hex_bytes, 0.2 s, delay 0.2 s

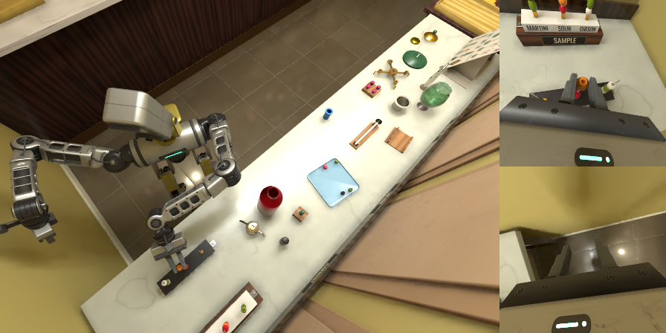R -726 935 95, -30 91 -27, -67 0 74, 45. L -225 940 -18, 30 61 -73, -92 0 -38, 22. Base. Camera 1905, 3 92 38, 100 -4 0

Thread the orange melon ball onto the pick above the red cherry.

80080080080080080096C7277FE8AB800800800DFC800800800
